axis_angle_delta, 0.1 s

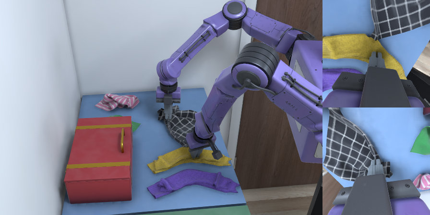R 551 -201 49, 1 4 -100, 100 4 1, 3. L 435 -14 19, 17 -31 -94, -89 -46 -1, 4. Base. Camera 434 950 890, 10 -82 -57, -99 -11 -2

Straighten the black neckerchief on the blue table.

right position: -0.5 0.9 0.1; rotation: 0.99 0.12 0.00 1.5; gripper: 3.3
left position: -0.1 0.1 -1.1; rotation: 0.54 0.84 -0.04 0.7; gripper: 0.7
